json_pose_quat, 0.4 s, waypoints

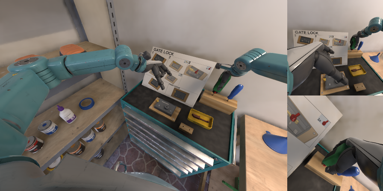R 660 -302 160, -3 1 -100, 94 -35 -3, 64, tips 15 7 125, 24 86 125, 6 86 125. L 501 12 251, -15 -72 -68, -98 20 1, 71, tips 15 12 123, 15 -104 124, 6 -43 75. Base. Camera 107 21 541, 66 18 -73, 26 -97 0
{"right": {"position": [0.660, -0.302, 0.160], "rotation": [0.012, -0.820, -0.572, 0.007], "gripper": 0.064, "thumb": [0.015, 0.007, 0.125], "index": [0.024, 0.086, 0.125], "middle": [0.006, 0.086, 0.125]}, "left": {"position": [0.501, 0.012, 0.251], "rotation": [0.312, 0.579, -0.711, 0.251], "gripper": 0.071, "thumb": [0.015, 0.012, 0.123], "index": [0.015, -0.104, 0.124], "middle": [0.006, -0.043, 0.075]}, "base": [0.000, 0.000, 0.000]}

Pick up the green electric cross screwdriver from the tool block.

{"right": {"gripper": 0.040, "thumb": [0.015, 0.018, 0.125], "index": [0.024, 0.073, 0.125], "middle": [0.006, 0.072, 0.125]}, "left": {"thumb": [0.015, 0.012, 0.122], "index": [0.015, -0.106, 0.123]}}
